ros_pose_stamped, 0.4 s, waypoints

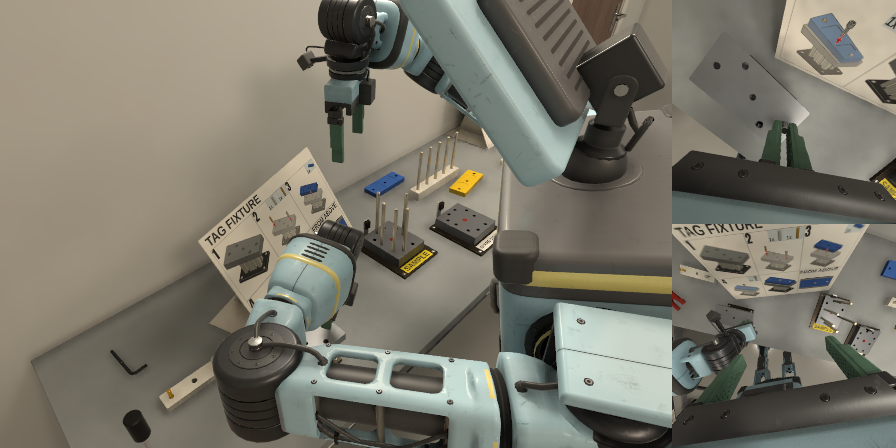R 399 -167 422, 0 0 -100, 0 -100 0, 110. L 395 -8 101, 14 0 -99, 5 -100 0, 9. Base. Camera 174 525 787, 27 -74 -61, -95 -33 -3
right_pose: {position: {x: 0.3987, y: -0.1671, z: 0.4222}, orientation: {x: -1.000, y: -0.001, z: -0.001, w: 0.000}}
right_gripper: {position: 0.1100}
left_pose: {position: {x: 0.3948, y: -0.0077, z: 0.1014}, orientation: {x: -0.997, y: -0.024, z: -0.068, w: 0.000}}
left_gripper: {position: 0.0088}
base: {forward: 0.0000, left: 0.0000, turn_left: 0.000}

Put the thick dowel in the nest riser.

right_pose: {position: {x: 0.3987, y: -0.1670, z: 0.4223}, orientation: {x: -1.000, y: -0.001, z: -0.001, w: 0.000}}
left_pose: {position: {x: 0.3948, y: -0.0077, z: 0.0944}, orientation: {x: -0.997, y: -0.024, z: -0.068, w: 0.000}}
left_gripper: {position: 0.0000}
base: {forward: -0.0001, left: 0.0001, turn_left: 0.000}
